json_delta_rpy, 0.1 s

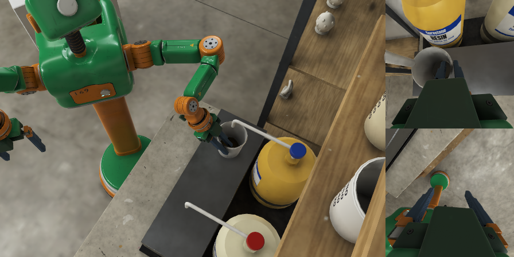R 337 -181 398, 0 0 -100, 0 -100 0, 80. L 392 368 202, 36 48 -80, 72 -69 -8, 18. Camera 784 145 1252, -42 12 -90, 27 96 0

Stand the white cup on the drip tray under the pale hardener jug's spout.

{"left": {"position": {"x": 0.5, "y": 0.1, "z": -0.8}, "rotation": {"roll": 0.2, "pitch": 0.1, "yaw": 0.0}, "grip": 0.20}}
